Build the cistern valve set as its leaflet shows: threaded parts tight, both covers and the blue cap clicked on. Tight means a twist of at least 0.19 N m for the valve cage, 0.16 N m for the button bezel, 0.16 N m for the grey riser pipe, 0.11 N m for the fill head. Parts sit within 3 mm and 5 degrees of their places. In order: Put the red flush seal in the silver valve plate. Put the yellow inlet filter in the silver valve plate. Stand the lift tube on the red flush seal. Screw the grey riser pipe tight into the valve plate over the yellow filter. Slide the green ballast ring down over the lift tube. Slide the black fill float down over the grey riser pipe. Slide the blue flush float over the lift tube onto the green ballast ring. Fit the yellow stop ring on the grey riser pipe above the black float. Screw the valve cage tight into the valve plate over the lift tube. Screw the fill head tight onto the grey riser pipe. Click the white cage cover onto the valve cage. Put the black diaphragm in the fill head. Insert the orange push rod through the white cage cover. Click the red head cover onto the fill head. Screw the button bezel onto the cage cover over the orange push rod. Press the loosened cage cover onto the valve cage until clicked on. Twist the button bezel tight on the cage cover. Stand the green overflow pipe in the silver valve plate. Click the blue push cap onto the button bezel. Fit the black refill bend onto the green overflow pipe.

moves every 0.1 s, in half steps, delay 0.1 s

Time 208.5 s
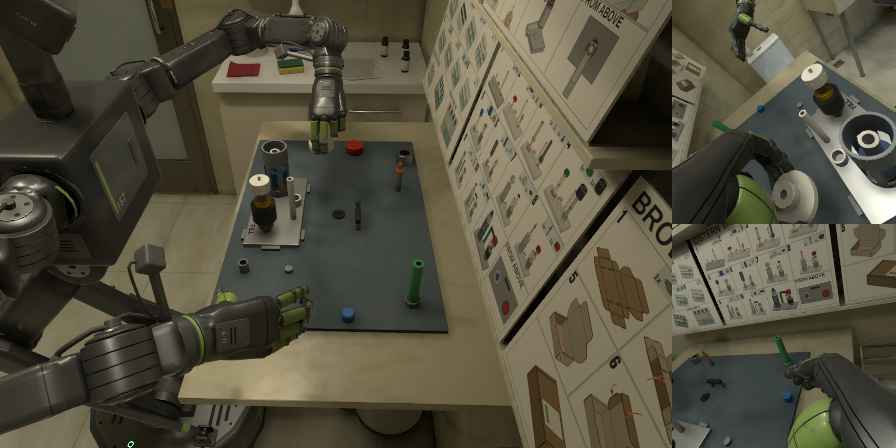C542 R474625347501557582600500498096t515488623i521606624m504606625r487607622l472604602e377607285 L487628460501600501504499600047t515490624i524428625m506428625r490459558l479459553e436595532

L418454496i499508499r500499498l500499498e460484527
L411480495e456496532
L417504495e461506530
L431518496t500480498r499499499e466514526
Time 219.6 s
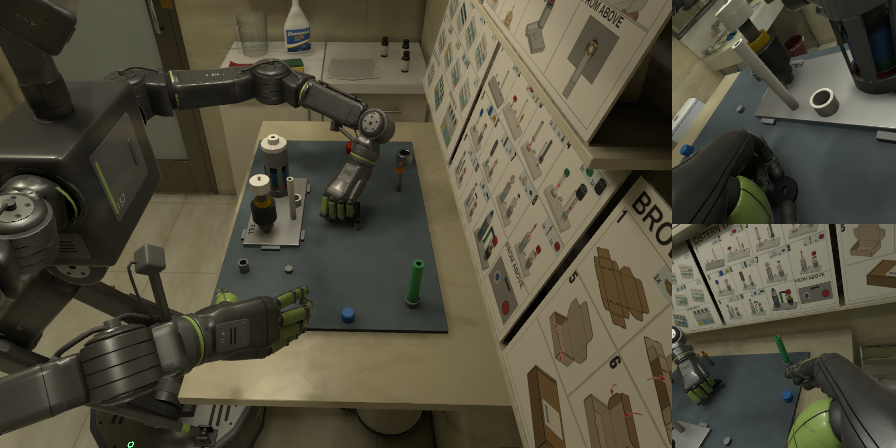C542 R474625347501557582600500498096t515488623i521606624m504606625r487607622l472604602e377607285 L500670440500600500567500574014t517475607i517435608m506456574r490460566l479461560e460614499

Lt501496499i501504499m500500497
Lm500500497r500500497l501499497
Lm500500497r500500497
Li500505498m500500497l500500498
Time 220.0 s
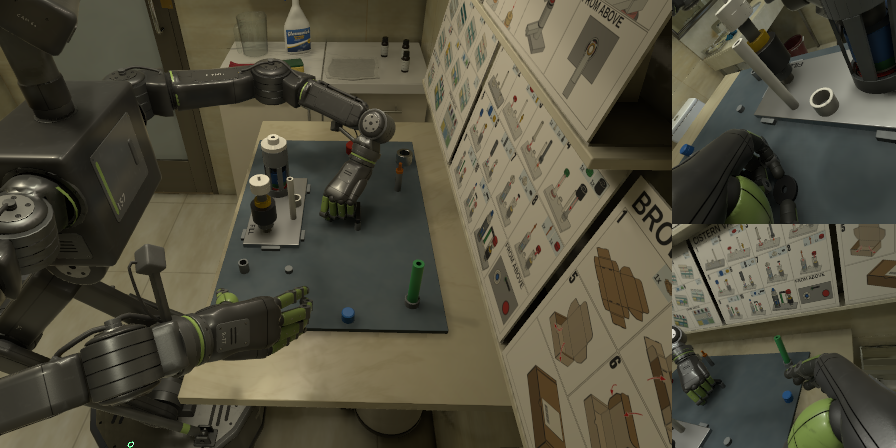C542 R474625347501557582600500498096t515488623i521606624m504606625r487607622l472604602e377607285 L500670440500600500567500574013t517474607i518435608m506456570r490460563l479461556e460613499

Lt500497498m500500497r500500497l500500498
hold
Lm500500497r500499498l500499498
L499498502
L496484502500496500500
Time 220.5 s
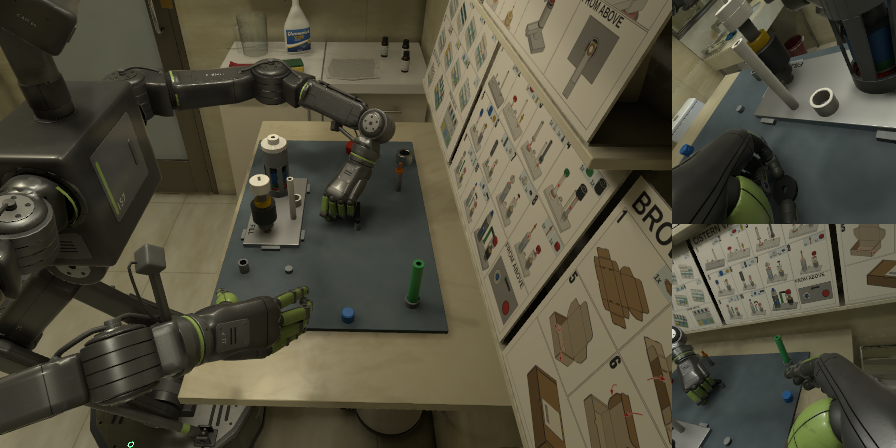C542 R474625347501557582600500498096t515488623i521606624m504606625r487607622l472604602e377607285 L500670440500600501567500574013t517473607i517435608m506456567r490460559l479460554e460613499

L493462499500488500500m500499499r500499499l500499499
L485436496500478500500
L472420493500472500500
L460410489498466499500r499499499e474450551
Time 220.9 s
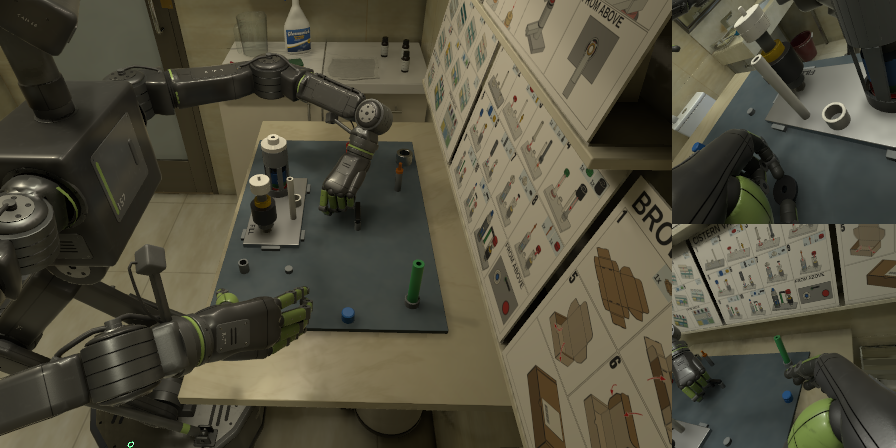C542 R474625347501557582600500498096t515488623i521606624m504606625r487607622l472604602e377607285 L498660439500600501558499581013t517473607i517435608m506455565r490459558l478459552e457608506

L454408484498462499500e471444549
L450408483499462502500e472450541
L448410481499464502500e471452536
L444414480500464500500e468444530
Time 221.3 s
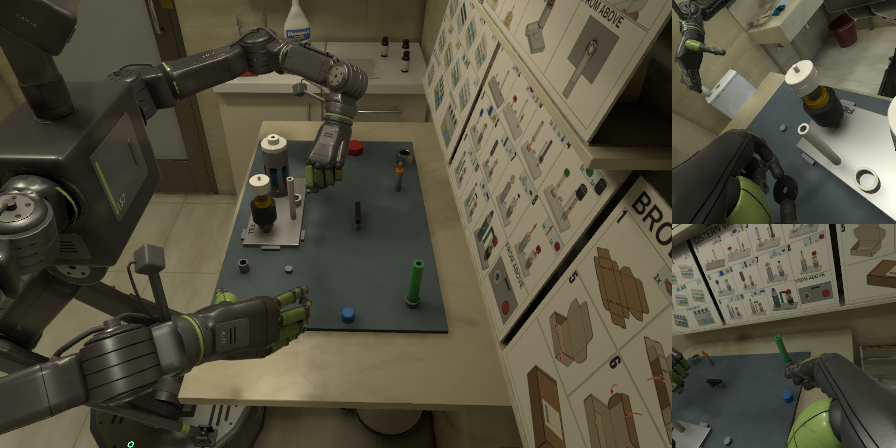C542 R473625347501557582600500498096t515488623i521606624m504606625r487607622l472604602e377607285 L490643436501600501537499593013t517473607i517435608m506455565r490458557l478459552e453599513

L434424477500462500500
L420444472499462502500
L413464468499464502500
L420484472499468502500
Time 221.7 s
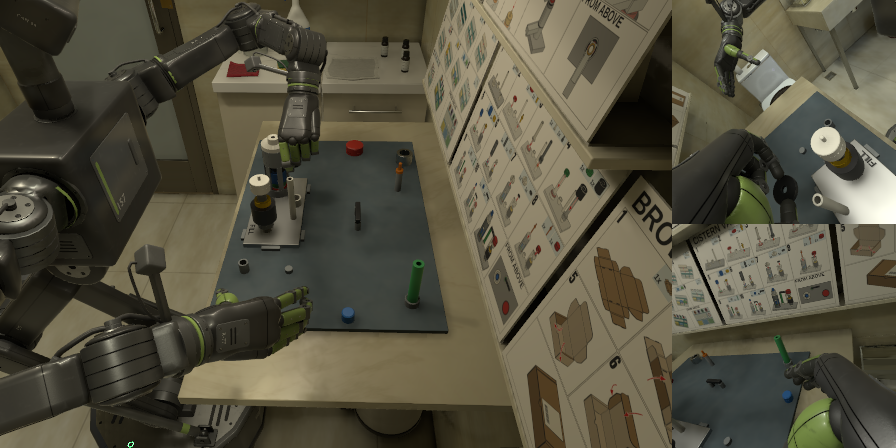C542 R473625347501557582600500498096t515488623i521606624m504606625r487607622l472604602e377607285 L473626430501600501506499600013t517473607i517435608m506455565r490458557l478459552e444586521

L435500476499472502500e477464507
L460514486499480502500
L481520495500488500500
L493514502
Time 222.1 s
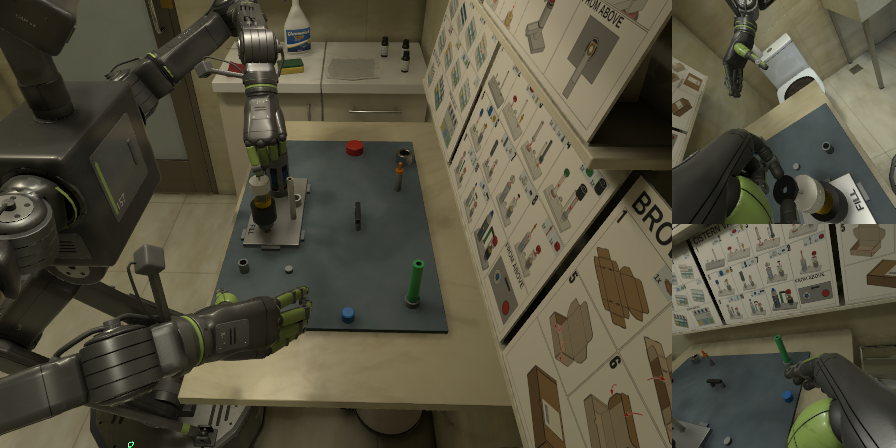C542 R473625347501557582600500498096t515488623i521606624m504606625r487607622l472604602e377607285 L462626425501600501489499599013t517473607i517435608m506455565r490458557l478459552e440581522

hold
hold
hold
L500500500499500502500
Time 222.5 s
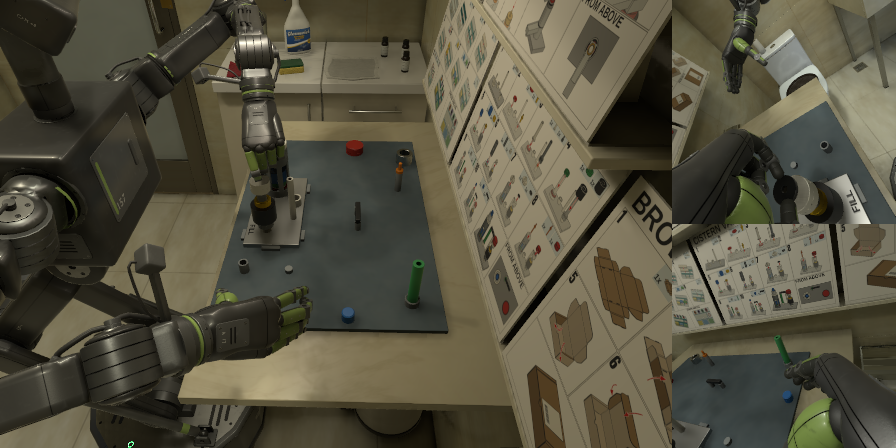C542 R473625347501557582600500498096t515488623i521606624m504606625r487607622l472604602e377607285 L461628425501600501487499599013t517473607i517435608m506455565r490458557l478459552e440581522

L500502500499500504500
L499504502498500506500
hold
L500500503499500502500
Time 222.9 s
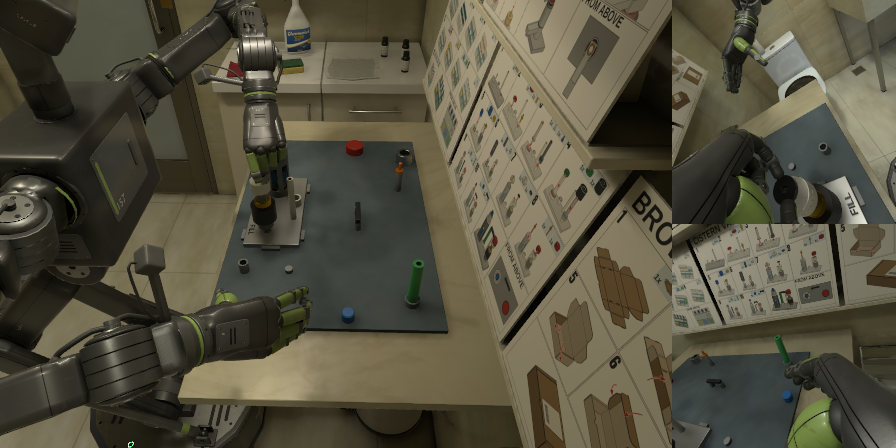C542 R474625347501557582600500498096t515488623i521606624m504606625r487607622l472604602e377607285 L461629425498600500487499599013t517473607i517435608m506455565r490458557l478459552e441582522

hold
hold
L497500503
L497502503
L499508502
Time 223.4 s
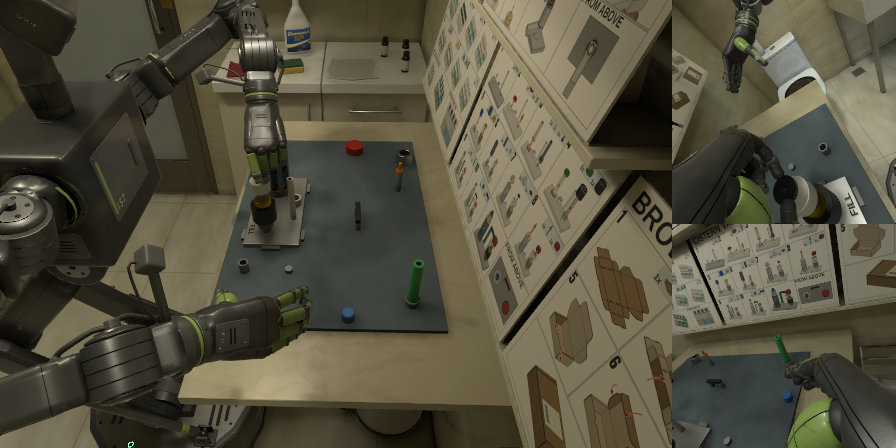C542 R473625347501557582600500498096t515488623i521606624m504606625r487607622l472604602e377607285 L461630425497600500487499599013t517473607i517435608m506455565r490458557l478459552e441582522

L499510502499500502500
L499506502
hold
hold
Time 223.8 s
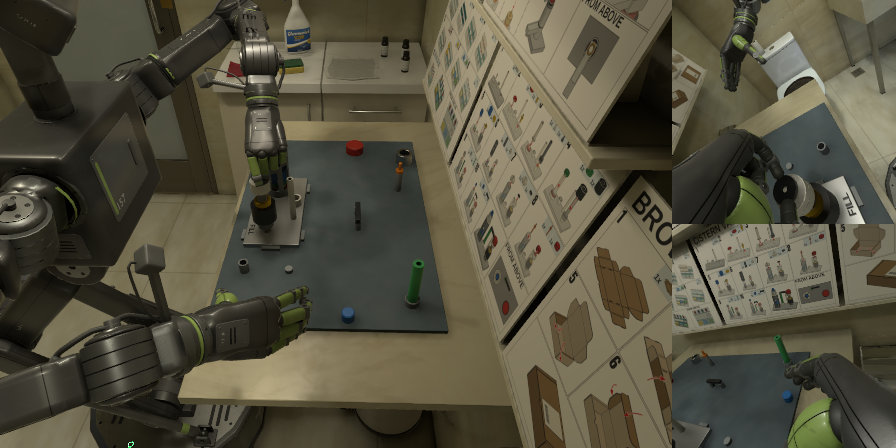C542 R473625347501557582600500498096t515488623i521606624m504606625r487607622l472604602e377607285 L461631424496600500487500599013t517473607i517435608m506455565r490458557l478459552e441583522

L497504503
L497508503
hold
hold
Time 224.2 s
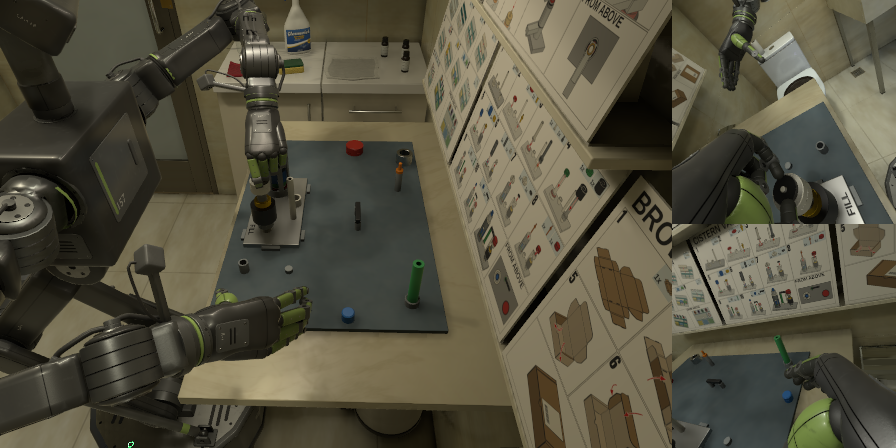C542 R473625347501557582600500498096t515488623i521606624m504606625r487607622l472604602e377607285 L461633425496600500487500599013t517473607i517435608m506455565r490458557l478459552e441584522

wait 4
L499498504
hold
hold
hold
L499498502500498500500t500499499i501502499
Lt500499500i500501500
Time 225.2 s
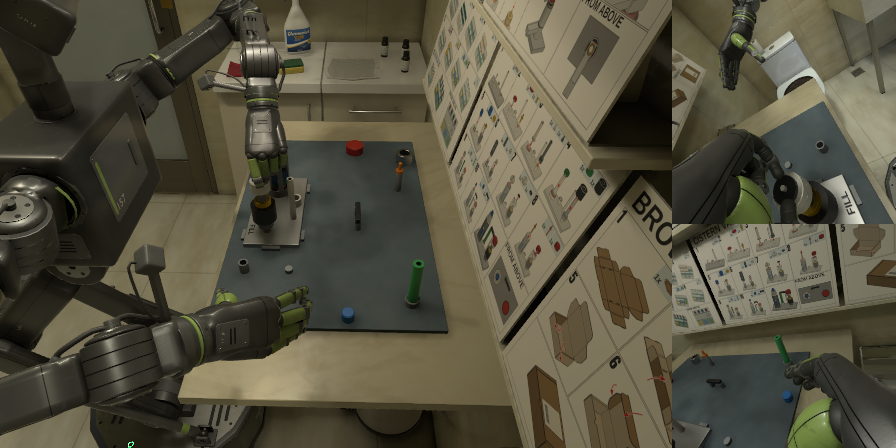C542 R473625347501557582600500498096t515488623i521606624m504606625r487607622l472604602e377607285 L461633425496600500486500599013t517473607i517435608m506455565r490458557l478459552e441584522

Lt500502500i500498500
L497494503t499505500i499496500
L497486503500502500500t499508499i499490499m500501502r500500502l500500502
L499480502i499492500m500501505r500500503l500501504
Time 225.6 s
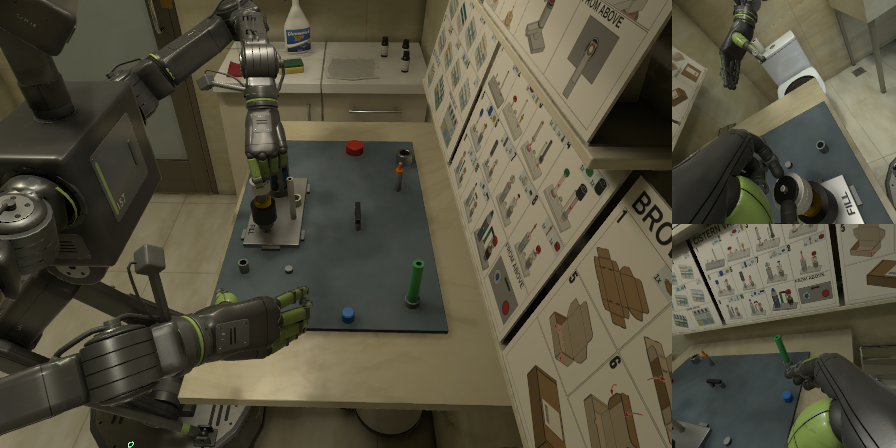C542 R473625347501557582600500498096t515488623i521606624m504606625r487607622l472604602e377607285 L461632425496600500486499599016t517475607i517433608m506455565r490458557l478459552e441583522

L499478502t500503500m500500506r500501504
L499480502i500499500m500500506r500500504l501502505
L500488503m500500505r500500502
Lr500500502
